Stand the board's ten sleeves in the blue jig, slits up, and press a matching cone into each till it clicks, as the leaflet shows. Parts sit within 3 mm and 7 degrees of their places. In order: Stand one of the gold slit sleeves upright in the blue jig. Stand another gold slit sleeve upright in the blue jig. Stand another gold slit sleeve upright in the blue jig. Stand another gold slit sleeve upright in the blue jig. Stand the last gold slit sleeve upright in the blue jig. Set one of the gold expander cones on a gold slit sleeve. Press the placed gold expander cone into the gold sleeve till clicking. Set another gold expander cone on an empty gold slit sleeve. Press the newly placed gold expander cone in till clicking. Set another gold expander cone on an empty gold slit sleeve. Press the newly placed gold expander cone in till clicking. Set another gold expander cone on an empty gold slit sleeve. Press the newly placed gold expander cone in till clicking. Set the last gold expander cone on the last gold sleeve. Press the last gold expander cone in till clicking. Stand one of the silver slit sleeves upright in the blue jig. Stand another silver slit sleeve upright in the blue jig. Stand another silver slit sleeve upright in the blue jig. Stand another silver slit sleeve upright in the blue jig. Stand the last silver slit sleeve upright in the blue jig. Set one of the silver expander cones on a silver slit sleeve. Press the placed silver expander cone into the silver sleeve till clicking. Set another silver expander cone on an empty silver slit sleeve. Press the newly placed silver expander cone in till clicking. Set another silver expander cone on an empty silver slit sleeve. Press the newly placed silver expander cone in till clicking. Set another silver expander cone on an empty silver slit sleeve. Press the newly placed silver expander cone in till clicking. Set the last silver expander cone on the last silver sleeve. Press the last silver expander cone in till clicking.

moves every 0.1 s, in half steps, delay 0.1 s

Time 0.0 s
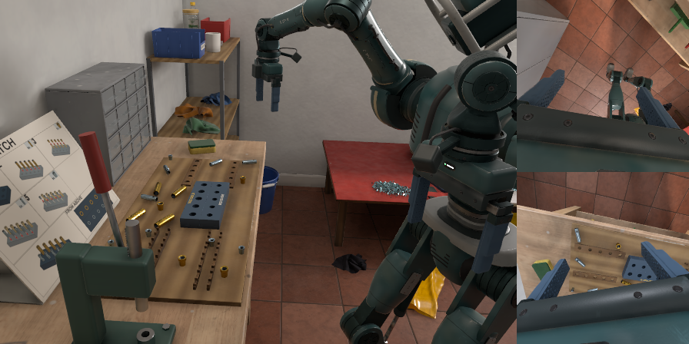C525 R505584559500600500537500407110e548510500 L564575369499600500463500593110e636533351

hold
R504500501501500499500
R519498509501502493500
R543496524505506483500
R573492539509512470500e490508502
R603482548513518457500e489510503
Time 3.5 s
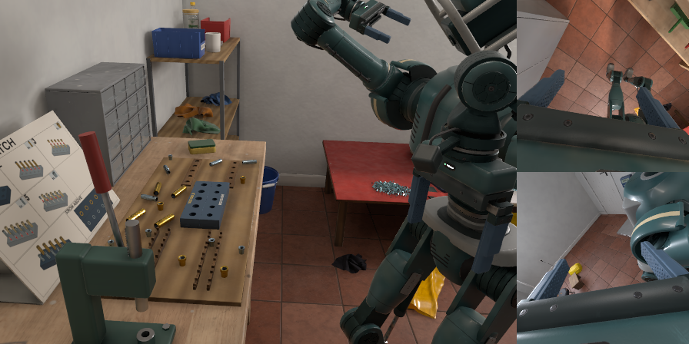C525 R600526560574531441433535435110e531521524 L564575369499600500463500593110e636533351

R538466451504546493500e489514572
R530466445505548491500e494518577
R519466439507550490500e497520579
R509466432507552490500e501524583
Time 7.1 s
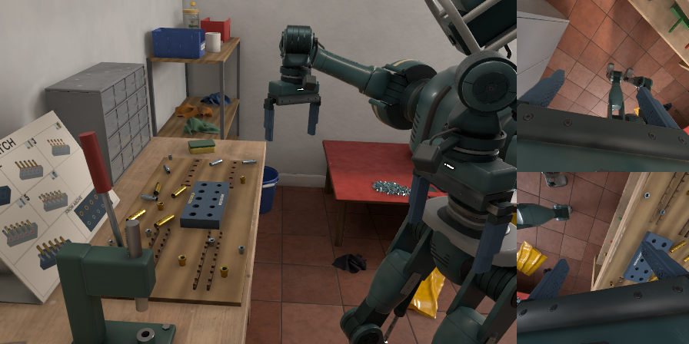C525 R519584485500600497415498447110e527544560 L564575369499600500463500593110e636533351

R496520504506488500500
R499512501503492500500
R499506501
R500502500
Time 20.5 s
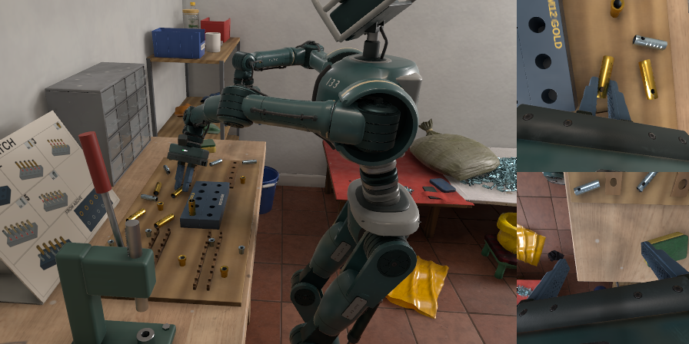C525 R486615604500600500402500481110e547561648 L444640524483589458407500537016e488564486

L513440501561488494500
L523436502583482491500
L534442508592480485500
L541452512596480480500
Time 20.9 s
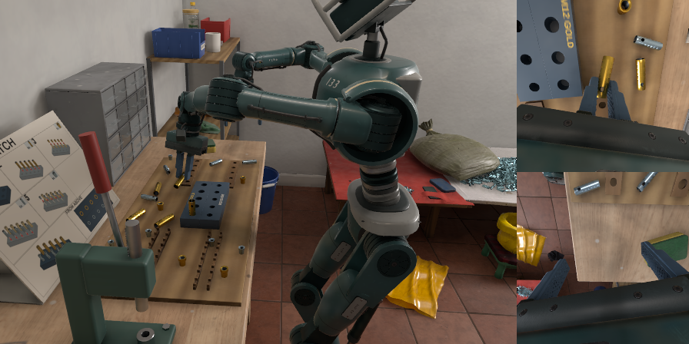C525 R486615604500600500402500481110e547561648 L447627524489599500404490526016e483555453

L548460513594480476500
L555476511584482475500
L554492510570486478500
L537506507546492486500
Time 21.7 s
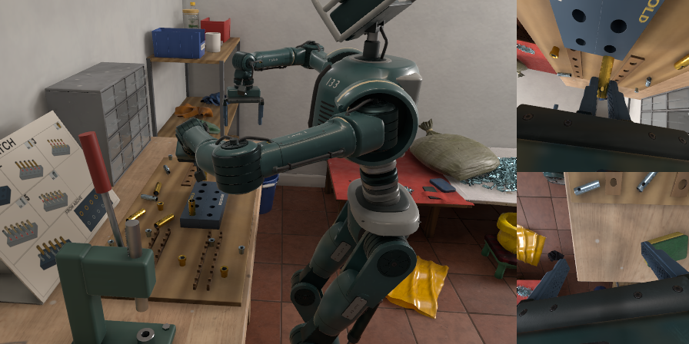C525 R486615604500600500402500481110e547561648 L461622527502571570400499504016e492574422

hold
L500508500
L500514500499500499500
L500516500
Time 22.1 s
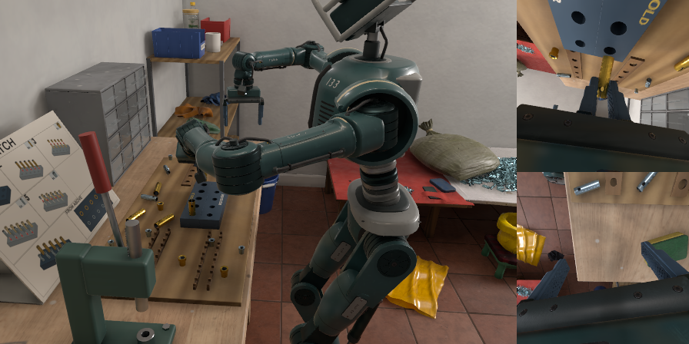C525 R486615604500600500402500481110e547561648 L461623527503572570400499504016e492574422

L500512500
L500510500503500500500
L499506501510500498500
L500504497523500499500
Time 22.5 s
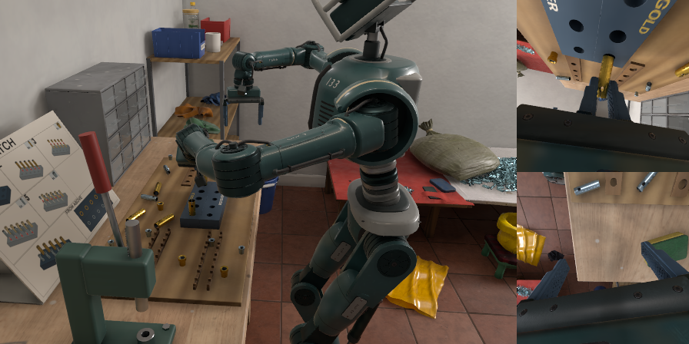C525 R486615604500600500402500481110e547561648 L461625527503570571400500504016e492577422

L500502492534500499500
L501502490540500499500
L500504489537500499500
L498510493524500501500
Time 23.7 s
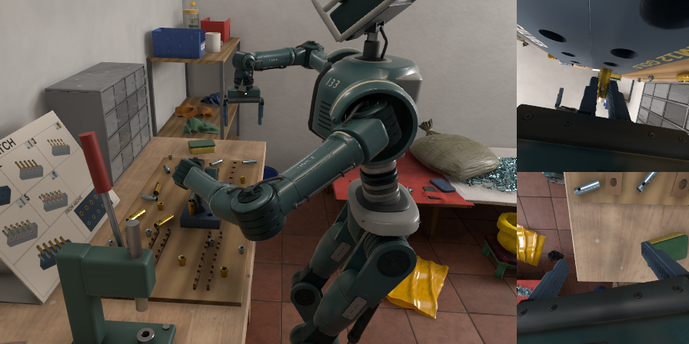C525 R486615604500600500402500481110e547561648 L461629524504547588400500504016e502593415

hold
hold
L499498499
L500490492
L497480480497502500500
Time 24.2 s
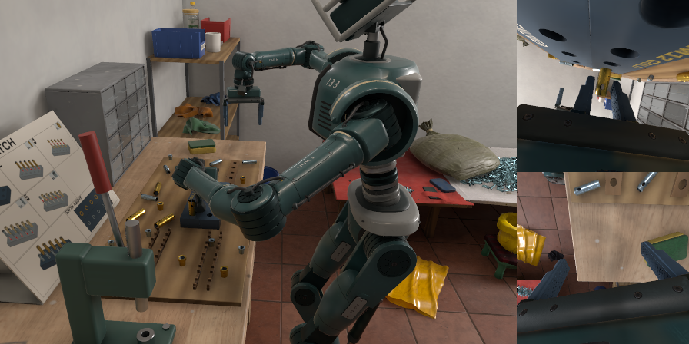C525 R486615604500600500402500481110e547561648 L461629524504547588400500504026e502593415

L487476455489512503500
L474480429478526509500
L458494405465546514500
L449504394458562513506e453448544
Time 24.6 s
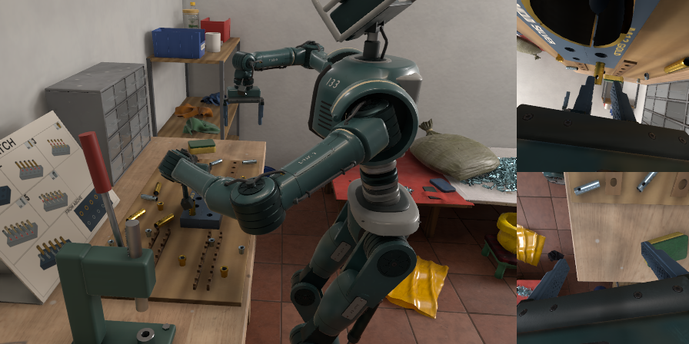C525 R486615603500600500402500481110e547561648 L455625510515560579403496522026e500586414

L446510388465558508500e451452552
L446514388476544505500e466470545
L447522393487524502500
L453524404
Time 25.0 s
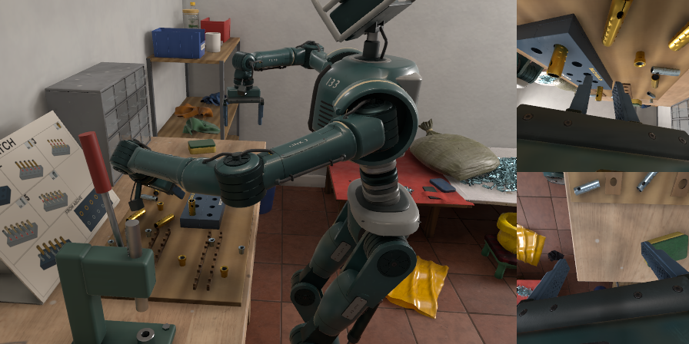C525 R486615604500600500402500481110e547561648 L446627491534573559414498551032e493580421

L468522434
L484514468
hold
L499504499
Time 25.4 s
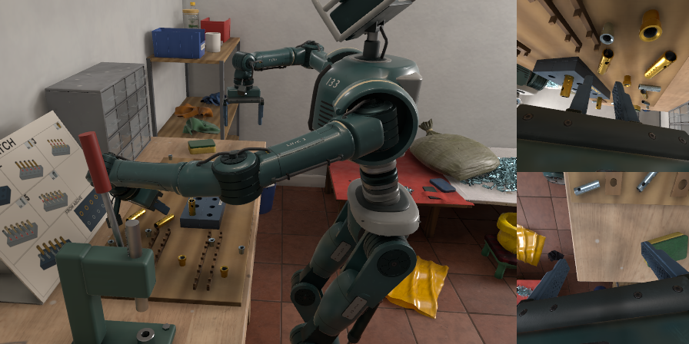C525 R486615604500600500402500481110e547561648 L440631479535573558415499552032e492580425

L500502500
hold
L500502500
L497516503
L494532503500502497500
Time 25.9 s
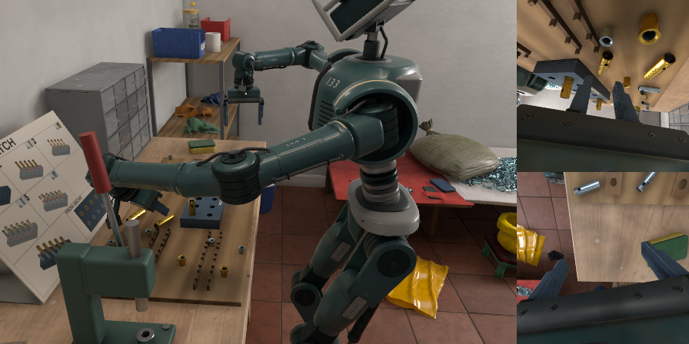C525 R486615604500600500402500481110e547561648 L440631479535574558415499552032e491580425

L494540503
L496536502
L499526499
L500516500500502500468
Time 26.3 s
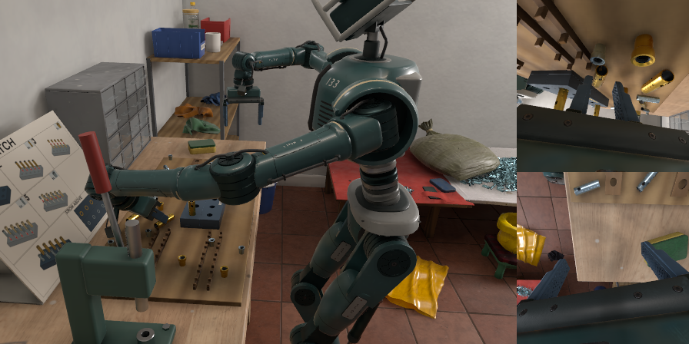C525 R486615604500600500402500481110e547561648 L439639479536573558415500553032e490584430

L500508500
hold
hold
hold
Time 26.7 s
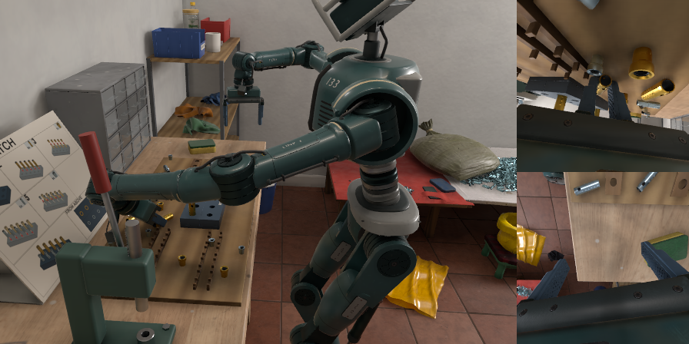C525 R486615604500600500402500481110e547561648 L439640479537573557416500554016e490584431

hold
L500498500
L500486500499500501500
L500472500496500507500
L504458504486506520500
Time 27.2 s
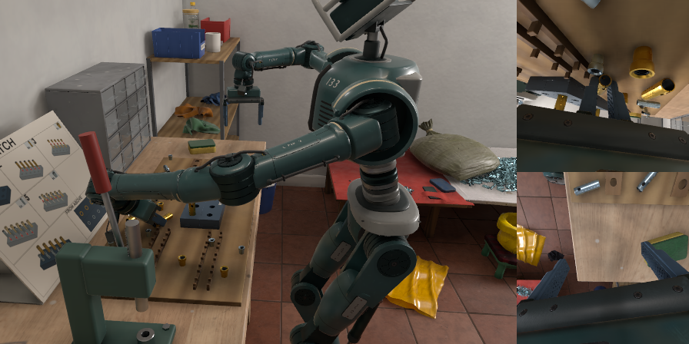C525 R486615604500600500402500481110e547561648 L439638479536574557416500554016e491583429

L510450507476512535500
L517446511467516546500
L526450513460520553500
L532458519455524556500
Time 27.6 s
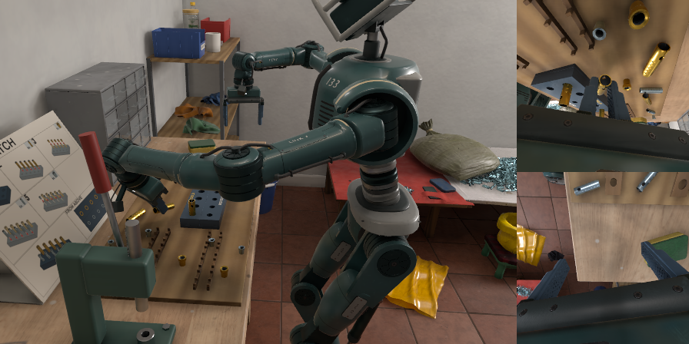C525 R486615604500600500402500481110e547561648 L441628481518590539422489562016e494572417

L535466522451524555500
L539472526448526552500
L542478529445526550500e481446532
L545488528447524544500e473452552
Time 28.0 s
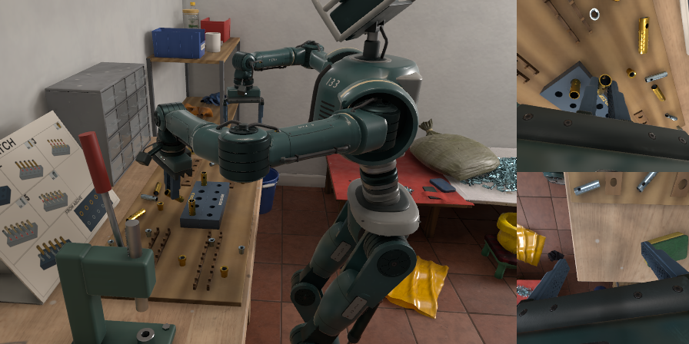C525 R486615604500600500402500481110e547561648 L448621485483598504440486579016e493561419

L545500528452520537500e468468566
L537508524463514528500
L522512515476508516500
L510512504490504507500
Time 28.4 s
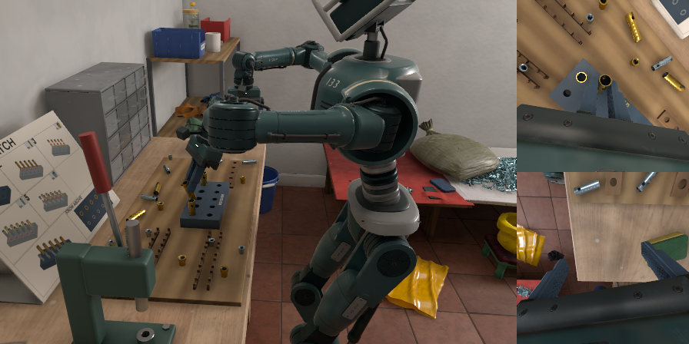C525 R486615604500600500402500481110e547561648 L456621491459589481452497588016e489556429

L503508500
hold
hold
hold
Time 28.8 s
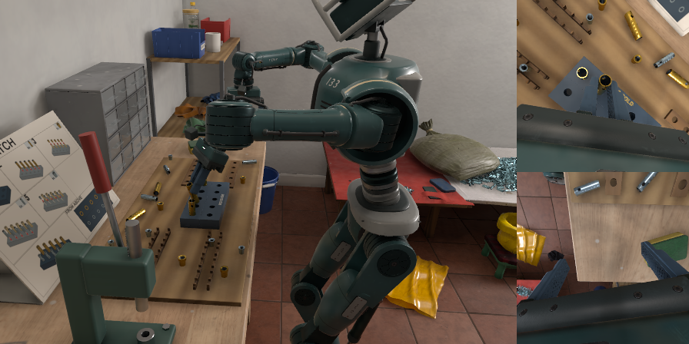C525 R486615604500600500402500481110e547561648 L457623491456587478454500589016e488557431

L499508501496500504500
L499516501492500509500
L500518503493500507500
L499514501
L499510499499500504500
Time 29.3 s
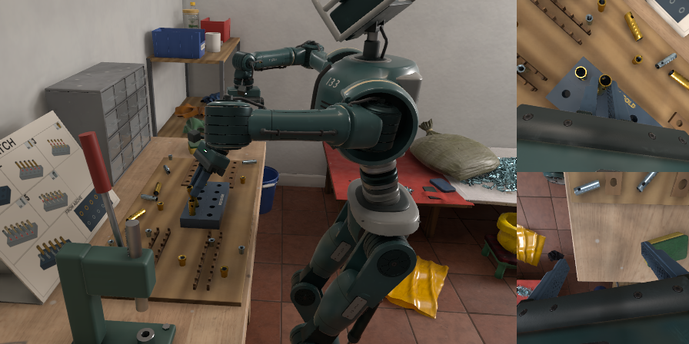C525 R486615604500600500402500481110e547561648 L457625492452584474454501589016e487558434

L499506499496500507500
L501504501489500520500
L506504503482500530500
L507508504481500534500
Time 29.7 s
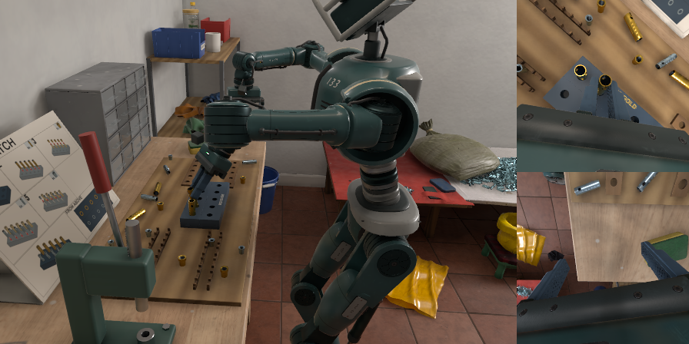C525 R486615604500600500402500481110e547561648 L458626492447580472454501589016e486559436

L509508503482500530500
L504512501489500520500
L503514500
L499514499
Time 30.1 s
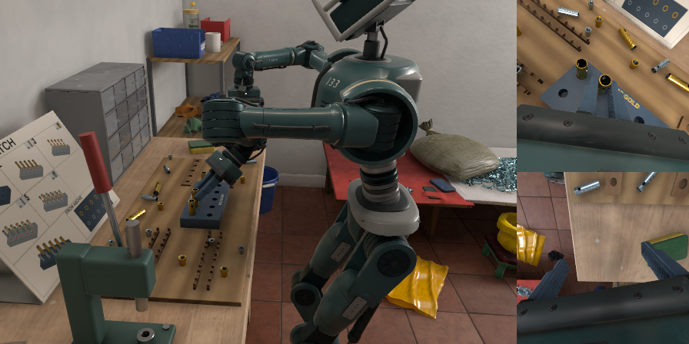C525 R486615604500600500402500481110e547561648 L459628493432563464454501589016e483562446

L499512499
hold
hold
hold
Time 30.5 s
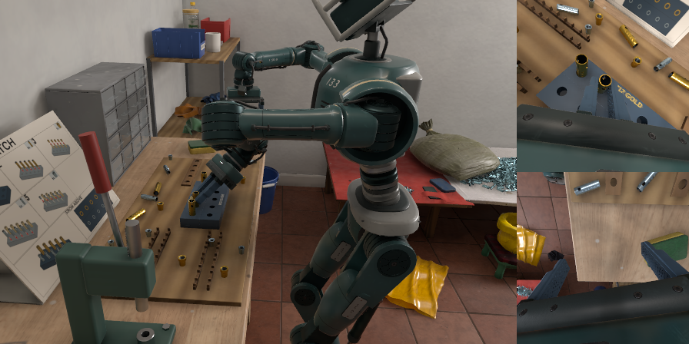C525 R486615604500600500402500481110e547561648 L459630493432563464454501589016e483562447

L500500500
hold
hold
hold
L500500500500500500510
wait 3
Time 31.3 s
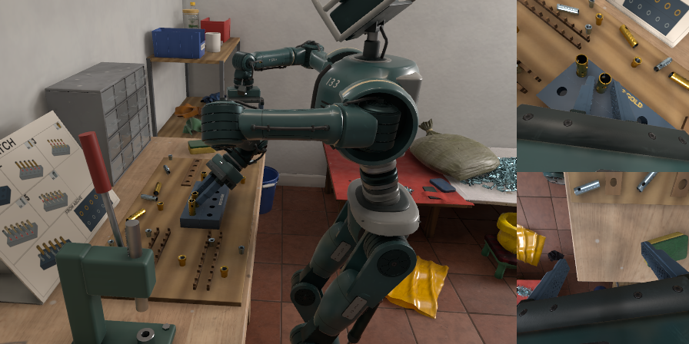C525 R486615604500600500402500481110e547561648 L459630493432563464454501589026e483562447

R494500492500504500500 L501496501
R479502472499516499500 L507486504
R460506446499538499500 L516472504e500466511
R440512421496568499500 L523460499501498499500e503448511
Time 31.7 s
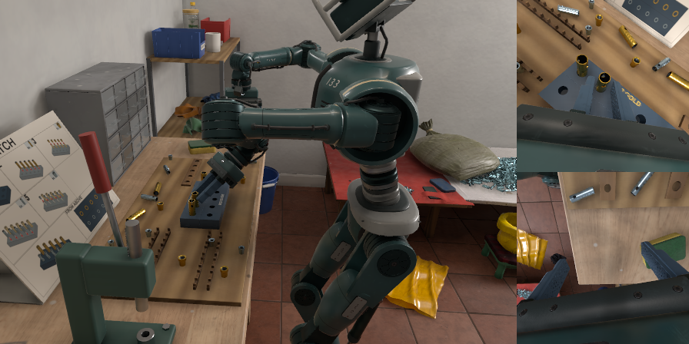C525 R483616600501600499401501489110e544560647 L460628493432563464454501589026e483562447

R428518407494594497460 L529454481508494494500e509442476
R430520409496606496460 L537454444521488484500e526452412
R437516415496610496460 L537460408533482476506
R444516422496610496460 L537470391540474469500
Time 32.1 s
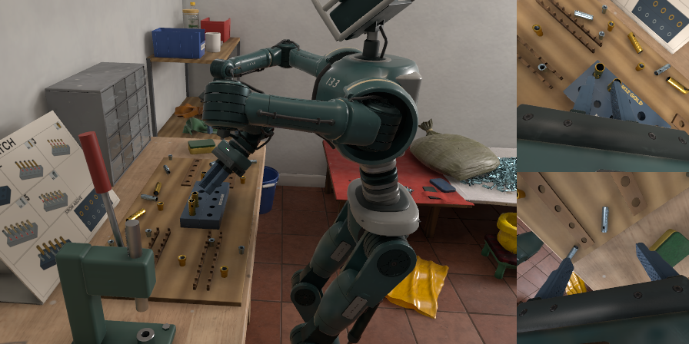C525 R467620580502600496420504560087e520559635 L468618483441574468447494585030e489549432

R446516429494610495460 L534478389543470463500
R446516432496610493460e443502446 L529484390544466459500
R449514432495610490463e448500445 L527488390543464458500
R447514431495610490500e450502442 L527490387537462458500
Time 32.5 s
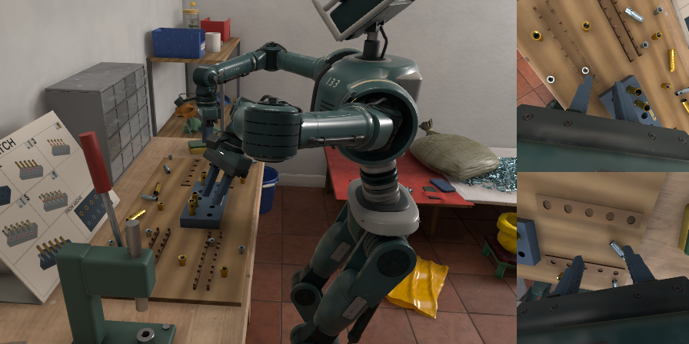C525 R456623565502600491487509599051e507560624 L474614460471594484427488567032e512551398

R447516434495610490500e454508440 L525494386531466461500
R446518432497610489500e454506432 L524498390524472465500
R444518428497610486500 L521502405518478473500
R440516421497610486500 L514504439507488484500
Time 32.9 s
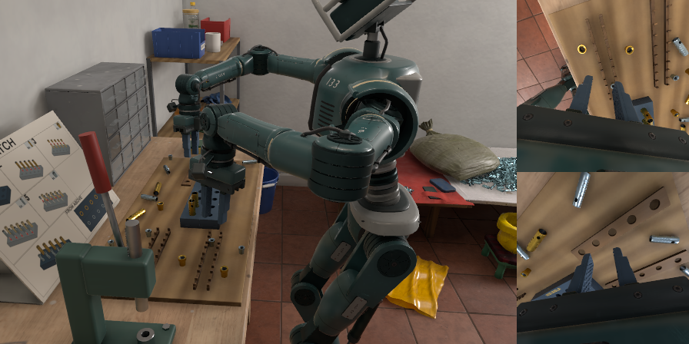C525 R445626551502599487561509578032e497561610 L478613437497600500413497549032e534558385

R435520417497608486500 L506506470501496493500
R427524409497602486500
R431524410495584487500 L500502497
R451518432497554492500
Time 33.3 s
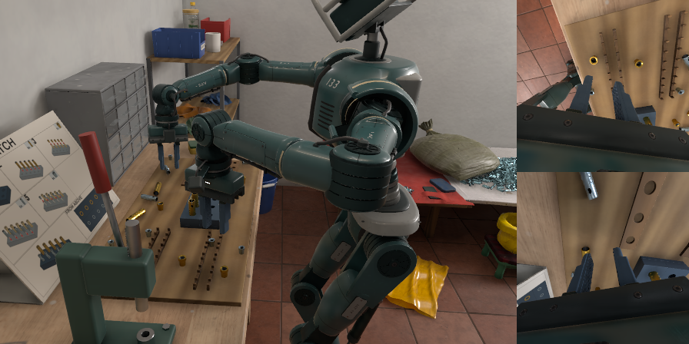C525 R432630535503599484597501525032e490564593 L479614433500600500412500547032e536559384

R471512461500528497500
R487504488500510500500
R496502499
hold
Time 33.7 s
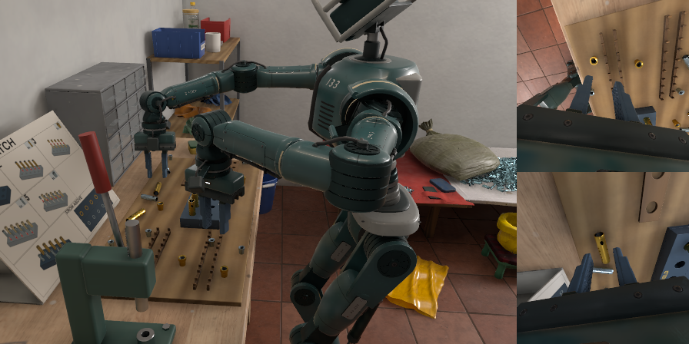C525 R427632528502598483600499507032e488567579 L479614433500600500412500547032e536559384

hold
R500508500489500500500
R499516499472500498500
R499526501452500496500
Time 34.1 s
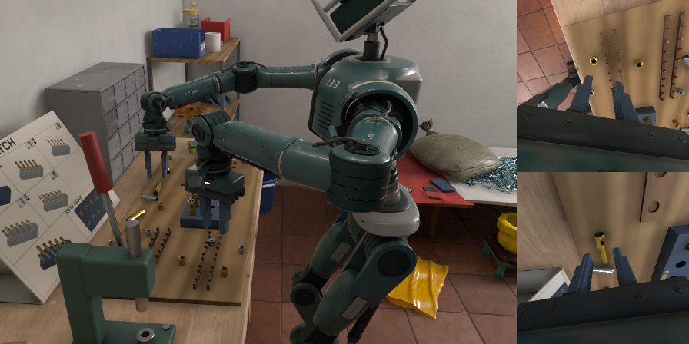C525 R427634528502597478600499507032e488568580 L479614433500600500412500547032e536559384

R499528501439500495500
R499528501453502497500
R499524501476502499500
R500516497
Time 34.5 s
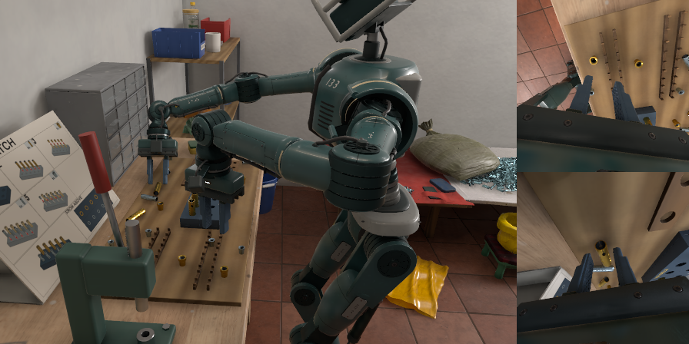C525 R426639529504584446600499506032e491579590 L479614434500600500412500547032e536559384

R500510500499500499468
hold
hold
hold
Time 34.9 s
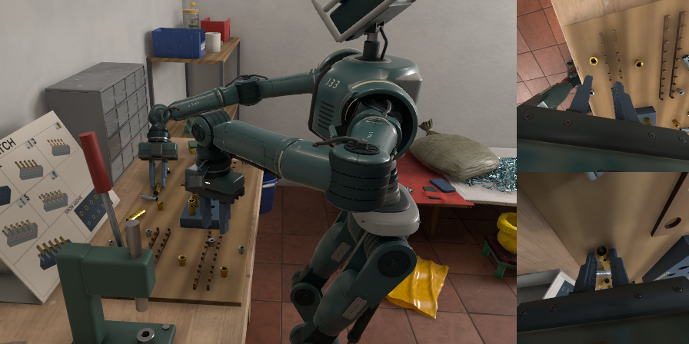C525 R426641529504583445600499506017e491581590 L479614433500600500412500547032e536559384

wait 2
R500498500
R501486499501498501500
R504472498504494507500
R518458492515484525500
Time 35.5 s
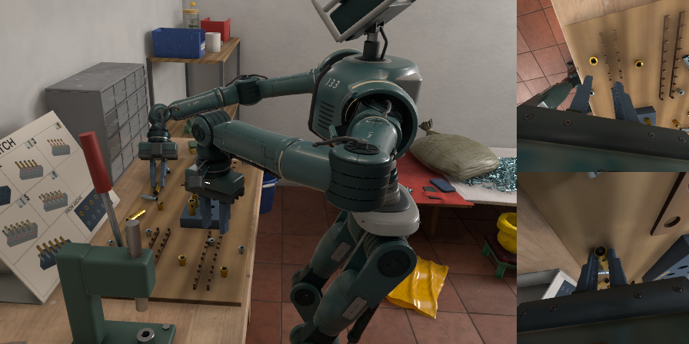C525 R427640528504584445600499507016e491580590 L479614433500600500412500547032e536559384

R534450488525472540500
R548452482537460551500
R553460479545452557500
R556470476554446556500
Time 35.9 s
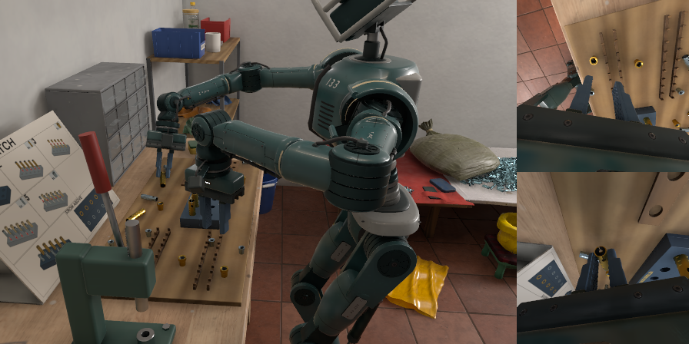C525 R432631526491591460594521526016e492570598 L479614433500600500412500547032e536559384

R557476477560444553500
R559480476566444549500
R562484476571446545500
R564486476569450538500
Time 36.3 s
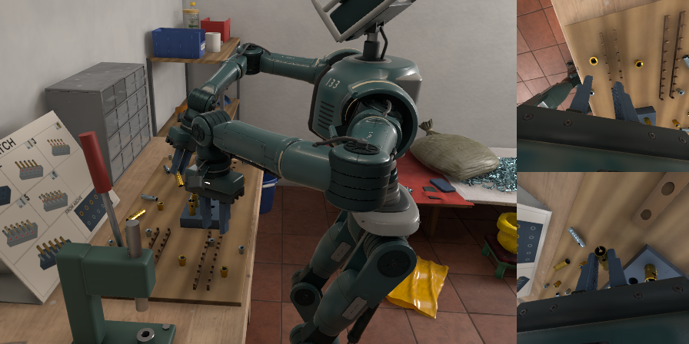C525 R444625521464593492564531571016e491555593 L479614433500600500412500547032e536559384

R567488475565458531500e498450394
R556494479549470521500
R532500486527486509500
R513504495510494501500
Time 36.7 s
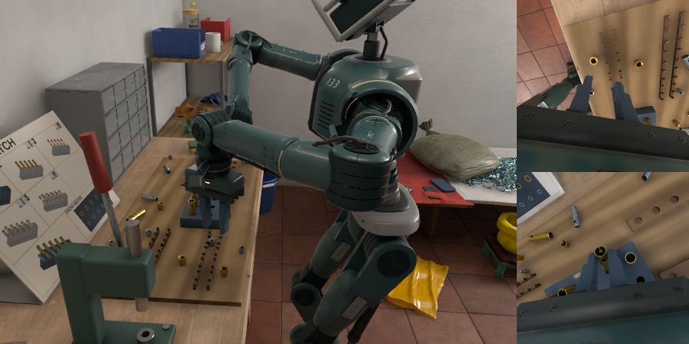C525 R457623515442579518532502595016e490544572 L479614433500600500412500547032e536559384

R504504498
R501502499500500500500
hold
R500500500
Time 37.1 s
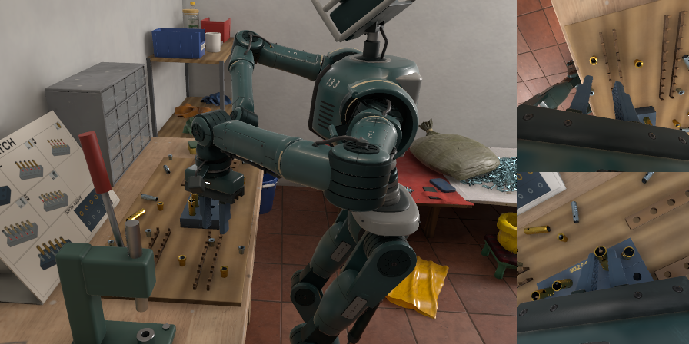C525 R458623515442579519531500595016e490545571 L479614433500600500412500547032e536559384

R500504500
R497508500
R496512499499500501500
R496512499
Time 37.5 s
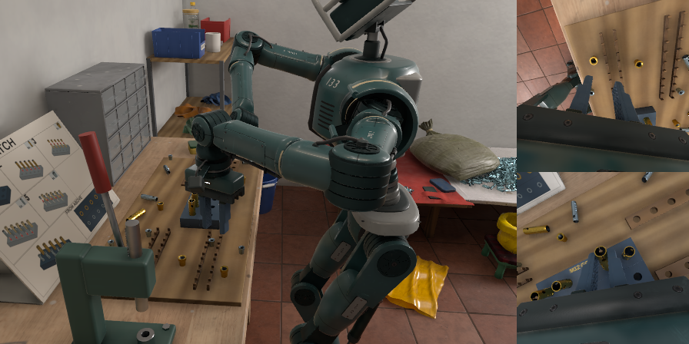C525 R458624515442579519531500595016e490545571 L479614433500600500412500547032e536559384

R497510500500500503500
R497508500503500506500
R503506500505500515500
R507502498508500529500
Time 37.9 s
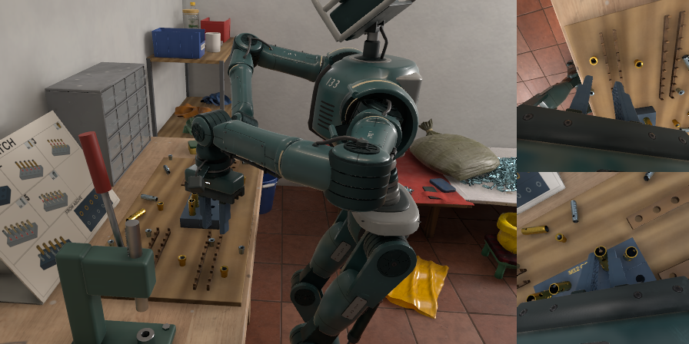C525 R457626515440578519531500595016e490547570 L479614433500600500412500547032e536559384

R510504498511500538500
R511506497512502536500
R508510497508502527500e500528462
R504514498e497532486
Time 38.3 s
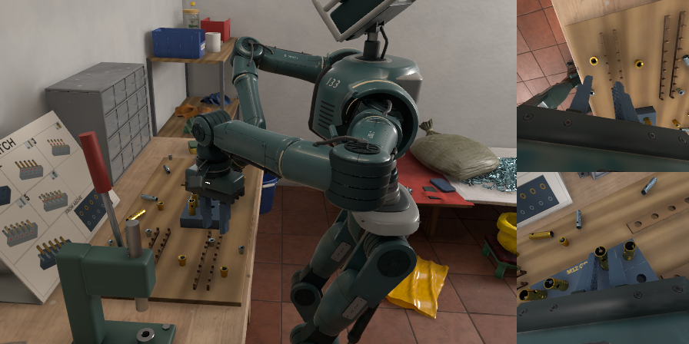C525 R460627514423558525532501595016e490550558 L479614433500600500412500547032e536559384

R501514501e496524502
R499512501e497514503
R500508500
hold
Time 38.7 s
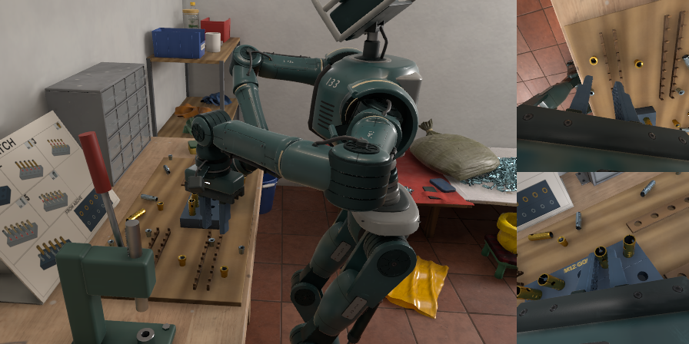C525 R460630514421556526532501595016e489554558 L479614433500600500412500547032e536559384

hold
R500502500500498500510
hold
hold
